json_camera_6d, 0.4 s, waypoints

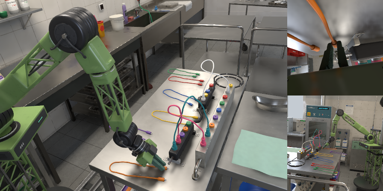R 94 327 1007, 71 67 22, 27 -54 80, 13. Base. Camera 829, -12 -84 -53
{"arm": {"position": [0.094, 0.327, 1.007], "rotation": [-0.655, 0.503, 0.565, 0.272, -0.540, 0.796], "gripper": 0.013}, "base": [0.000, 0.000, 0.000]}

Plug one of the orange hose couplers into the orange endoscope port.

{"arm": {"position": [0.035, 0.204, 0.994], "rotation": [-0.572, 0.329, 0.752, 0.495, -0.592, 0.636], "gripper": 0.000}, "base": [0.000, 0.000, 0.000]}
